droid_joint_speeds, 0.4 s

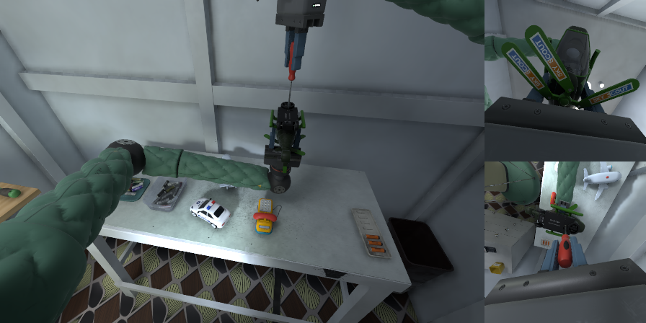R joints 107 29 -76 104 110 -110 140, 669 -21 567, 0 -4 -100, 87 49 -2, 22. L joints 73 26 -99 106 -111 -102 96, 651 -29 398, 0 1 100, -1 100 -1, 57. Torso joints 664. Base. Head 9 39. Camera 150 14 683, 76 13 -64, 16 -99 0

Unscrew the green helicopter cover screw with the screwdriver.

[0.02, -0.01, -0.03, -0.01, 0.01, 0.00, -0.01, 1.00, 0.00, 0.00, 0.00, 0.00, 0.00, 0.00, 0.00, 0.57, 0.001, 0.000, 0.000, 0.000, 0.00, 0.00]
